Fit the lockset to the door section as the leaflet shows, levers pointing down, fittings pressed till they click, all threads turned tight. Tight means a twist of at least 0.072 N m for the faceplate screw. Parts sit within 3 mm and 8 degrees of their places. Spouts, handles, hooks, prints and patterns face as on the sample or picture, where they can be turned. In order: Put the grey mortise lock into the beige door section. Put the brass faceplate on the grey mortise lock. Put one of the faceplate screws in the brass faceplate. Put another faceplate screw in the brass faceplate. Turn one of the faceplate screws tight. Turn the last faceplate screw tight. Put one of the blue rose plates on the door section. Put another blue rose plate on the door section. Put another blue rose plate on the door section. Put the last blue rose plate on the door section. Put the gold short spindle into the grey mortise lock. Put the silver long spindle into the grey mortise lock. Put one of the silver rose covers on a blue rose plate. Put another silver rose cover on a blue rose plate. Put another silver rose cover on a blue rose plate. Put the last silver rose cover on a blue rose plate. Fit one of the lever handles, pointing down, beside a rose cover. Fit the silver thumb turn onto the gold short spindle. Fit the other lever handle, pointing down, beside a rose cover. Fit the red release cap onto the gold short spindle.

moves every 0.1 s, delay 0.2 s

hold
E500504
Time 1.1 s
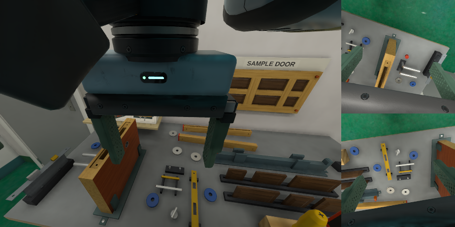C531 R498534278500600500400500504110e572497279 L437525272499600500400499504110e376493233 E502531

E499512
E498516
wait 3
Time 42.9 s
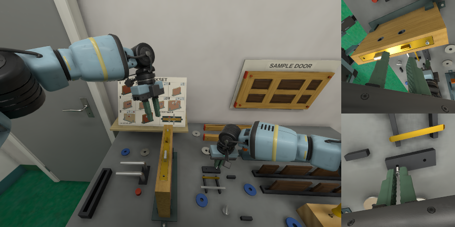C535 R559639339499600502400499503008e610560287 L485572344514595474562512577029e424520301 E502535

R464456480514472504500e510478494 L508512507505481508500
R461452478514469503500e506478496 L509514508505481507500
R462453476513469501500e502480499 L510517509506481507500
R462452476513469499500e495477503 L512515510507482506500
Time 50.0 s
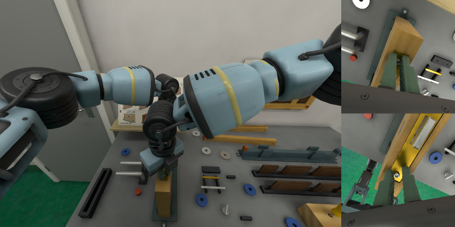C535 R495595303500600500572500569015e563508293 L497596353499600501600501499008e437529305 E502535

R499500499500440500500 L498500498500561500500
R499500499500440501500e506515506 L497501498500560501500
R499500499501440501500 L497501498501560501500
R499500499501440500500 L497501499500560501500
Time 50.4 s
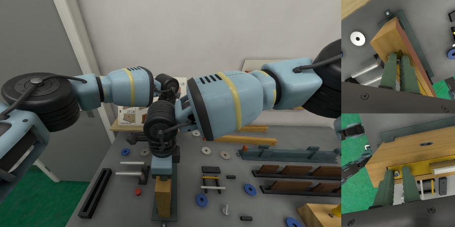C535 R495595303500600500491500600015e567515296 L497596353500600500562501421008e435531306 E502535

R499501499500440500500 L497501499500560501500
R499500500500440500500e503511504 L496501499500560501500
R500500501501440500500 L496501499500561501500e498502501
R499500500501440500500 L496501499501561501500
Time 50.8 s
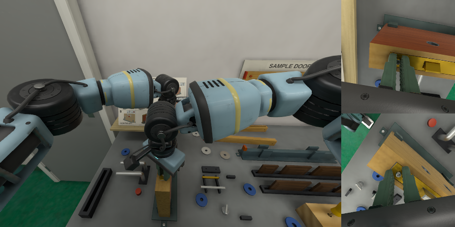C535 R495595303500600499416500555015e569522299 L497596353500600501477501403008e435534306 E502535

R499499499500441500500 L497501500501559501500
R499500499500442500500 L497501500500557501500
R499501500501443501500e502509502 L497501500500557501500
R500502500501443500500 L497501500500557501500
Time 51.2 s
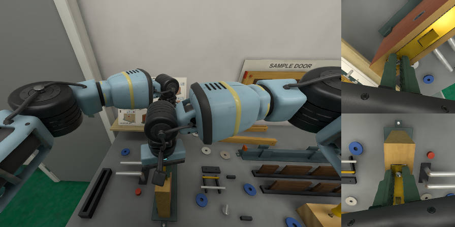C535 R495595303500600500409500459015e570528301 L497596353500600501406500466008e434536307 E502535

R499502500500443500500 L497501500501558500500
R499503500500443500500 L497501500501557500500
R499503501501460501500 L497501500500541500500
R499503501500483501500 L498501500500518500500
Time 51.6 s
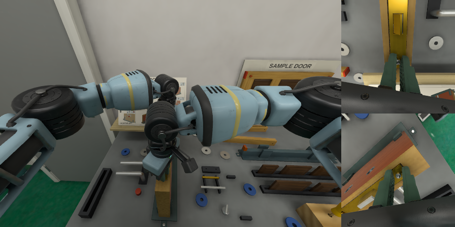C535 R495595303500600499460500408015e571531302 L497596353499600501408499539008e434538307 E502535

R498503501500496500500
hold
R498503501500501501486 L498501500500499500510
R498501501500517501500e500495499 L498501500500483500507e500496500
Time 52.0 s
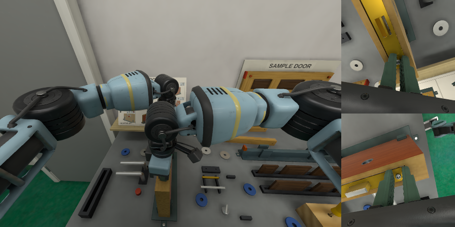C535 R495595303501600500485500401014e571534302 L497596353499600501421499562008e433539307 E502535

R498500501500540501500 L498501500500460500500
R498499501500554500500 L499501500499446500500
R498499501499558500500e498489498 L499501500499442500500
R499499502500559500500 L500501500499442500500
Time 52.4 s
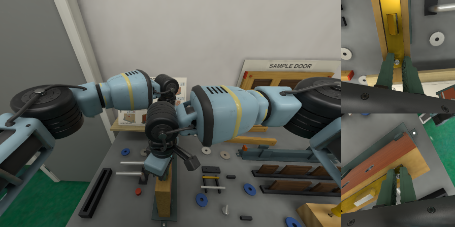C535 R495595303500600500450500413008e571532302 L496596353499600501404499528015e434538307 E502535

R499499502500559500500 L500501500500443500500
R499499502500559500500e499488496 L500501500500442500500e500493499
R500499502500561500500 L500501500500441499500
R500499503500562500500e498485495 L500501500500440499500
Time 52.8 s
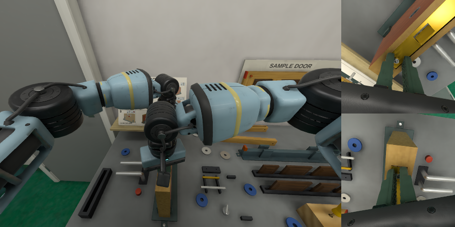C535 R495595302500600500400500491008e570526300 L496596353499600501423500436015e434535307 E502535

R501499503500562500500 L500501500499440500500
R501499503500563500500 L501501500499440500500
R502499502500563500500e498485495 L501501501500440500500
R502499502499562500500 L501501501500440500500
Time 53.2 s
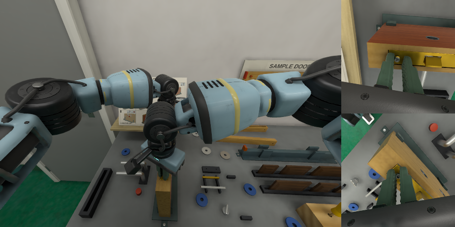C535 R495595303500600500423500564008e569522299 L496597353499600500490500400014e435534307 E502535

R503500502499562500500e496483493 L501500500500439500500
R503500501499562500500 L503500500500440499500
R503500501499562500500 L502500501500440500500
R503500500499563499500 L500501501499439500500
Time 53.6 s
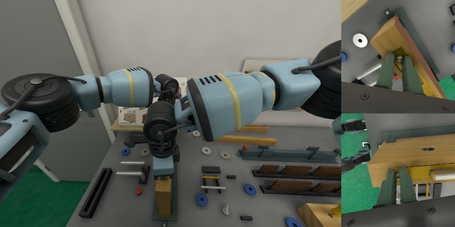C535 R495595303500600500513500599008e567514296 L496596353499600501579501438015e436531306 E502535

R503500500499563499500e492481490 L501500500500440500500e503491498
R503500500499562500500 L501500500500440500500
R503500499499562500500 L501500499500440500500
R503500499499562500500e488480487 L501500500500440499500e500496499
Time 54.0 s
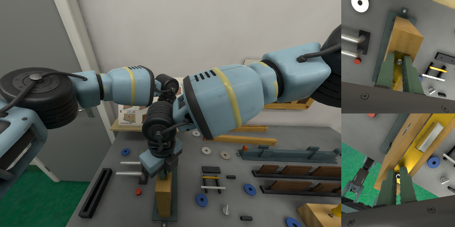C535 R495595303500600500580500561008e564509293 L496596353499600501599501512015e437529305 E502535

R502500499499562500500 L501500500500440499500e504490497
R502501499499562500500 L500500500499440500500
R502501499499563500500 L501500499499440500500
R501501499499540500500 L501500500500462500500
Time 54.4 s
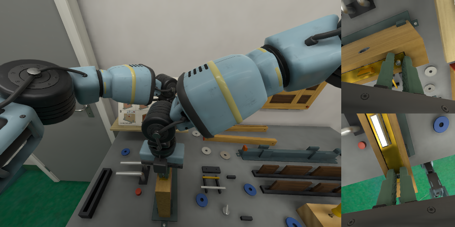C535 R495595303500600500594500465008e557499287 L496597353499600500542500591015e439524304 E502535

R501500499500493500500 L500500500500509500500
R500500499500456501510 L500500500500546500486
R500500499499442501507 L499500501501559500500
R501500499500439500500 L499500499501560500500
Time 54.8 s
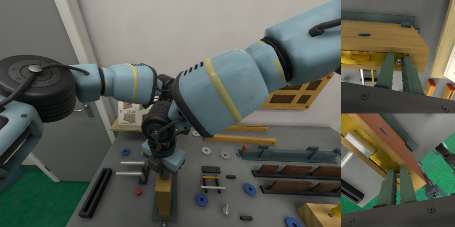C535 R495595303500600500588500453008e555497285 L497597353499600500531500595012e439524304 E502535

R500500500501440500500e512517513 L499500499501560501500
R499500500500440501500 L499501499500561501500e498506501
R499500499500440501500 L499501498500561500500
R500500500501440501500 L498501498500560500500
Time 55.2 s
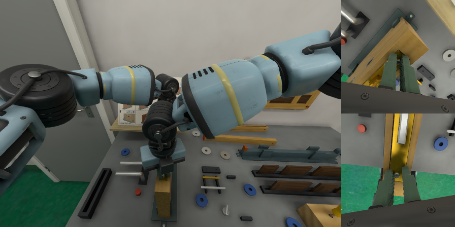C535 R495595302500600500587500550015e563507292 L497596353499600501597501524007e437528305 E502535

R500500499500440500500 L498501498500561500500
R499500499500440500500e505515507 L498501498500561500500
R499500499501440500500 L497501498500561500500
R499499500501440501500 L497501498500561500500
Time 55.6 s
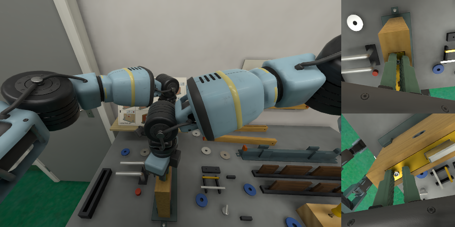C535 R495595302500600499515501599015e567515296 L497596353499600500579501439007e436531306 E502535

R499500500500440500500 L497501499500561500500e496504500
R499500499500440500500 L497501499500560500500
R498500499501440500500e503511504 L497501499500561500500
R499501500501440500500 L496502499501561500500
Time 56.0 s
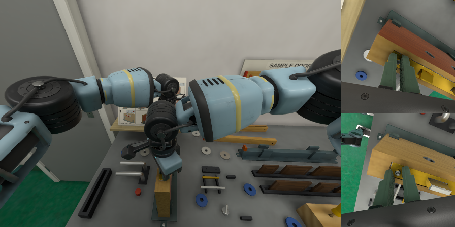C535 R495595303500600500441500580015e568520298 L497596353499600500513501401008e435533306 E502535

R499500500500440500500 L496502499500561500500
R499499500500441500500e503511503 L496502500500560500500
R499500499500441500500 L497502500501559500500
R499500499500443500500 L497502500501558500500
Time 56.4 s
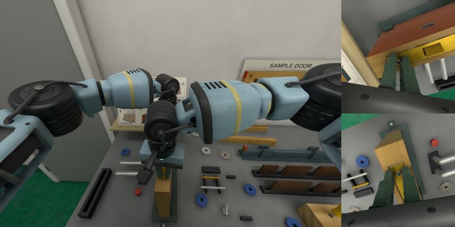C535 R495594303500600500400500504015e570525300 L497596353499600500430499428008e434535306 E502535

R499501500501443500500e502509502 L497502500500558500500e497502500
R499500501501443501500 L497502500500558500500
R500500500500442500500 L497502500500558500500
R499500500500448500500e501506501 L497502500500552500500
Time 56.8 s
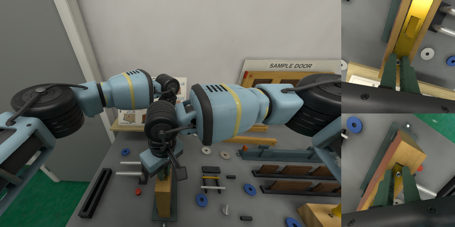C535 R495595303500600500432500427015e571530301 L497596353499600500400499506007e434537307 E502535

R499500500500469500500 L498502500500532500500
L498502500
R500500500500499500500 L498502500500502499500
R500500500
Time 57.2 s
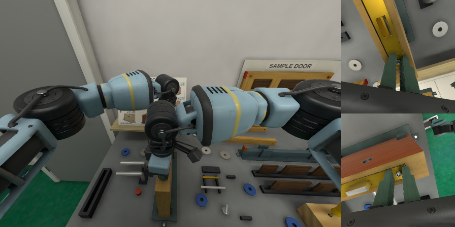C535 R495595303500600499485499401015e571533302 L497596353499600501421499561007e434538307 E502535

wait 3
R499500500
R499500499
L498502500500500500500
hold
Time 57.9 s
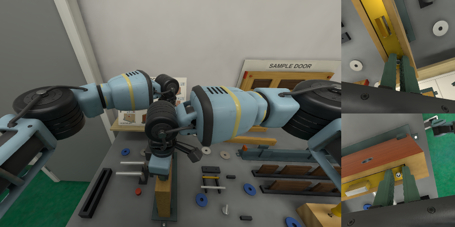C535 R495595303500600499485499401015e571533302 L497596353499600501421499562007e434539307 E502535

hold
R499500500500524500485 L498502500500476500510
R499500500500547500500 L498502500500452500508
R500500500500556499500e499490498 L498502500500443500500
R500500500499557499500 L499502500499442499500
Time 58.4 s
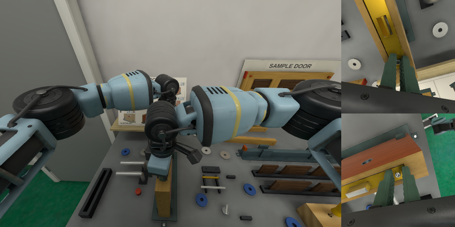C535 R495595303500600500462500408008e571532302 L497596353499600501409499542017e434538307 E502535

R500500500499557500500 L500502499499442499500
R500500500499557500500e498489498 L500502499499442500500e501494499
R500500500499558500500 L501502499500442500500
R500501500500559500500 L501502498500441500500
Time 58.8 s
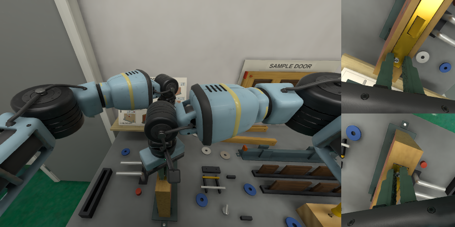C535 R495595303500600500405500467008e570528301 L496596353499600501409499459015e434536307 E502535

R500501500500560500500e497487496 L501502498499440499500
R500501500499560500500 L502502500500440499500
R500501500499560500500 L502502500500439500500
R500501500499560500500e496487496 L502502500500439500500
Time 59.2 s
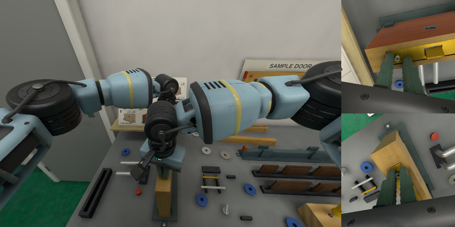C535 R495595303500600500410500543008e570524299 L496596353499600500464500407015e434535307 E502535

R500501500499560500500 L502501500500440499500
R501501500499560499500 L501501500500440499500
R501501500499560499500e493484493 L501501500500440500500e503492498
R501501500499560499500 L500501500499439500500
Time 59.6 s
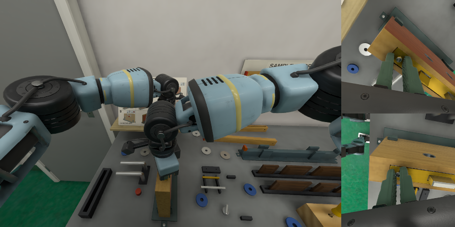C535 R495595302499600500488500599008e568516297 L496596353499600501560501420016e435532306 E502535

R501501500499560499500 L500501499499439500500
R501501500499561499500e491482491 L500501500500439500500
R501501500500561499500 L500501500500440500500
R501501500500560499500 L500501500500440499500e503491498
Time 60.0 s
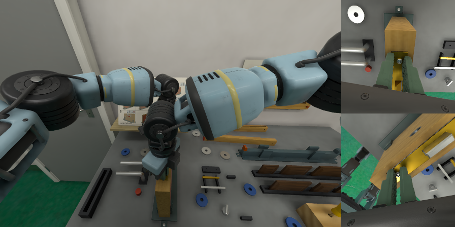C535 R495595303500600500562500579008e565511295 L496596353499600500599501486016e436530306 E502535

R501501500499560499500 L501501499500440499500
R501502500499560499500 L502501499499440499500
R501502500500560499500 L502501500499439500500
R501502500500558499500e481481484 L501501500499441500500
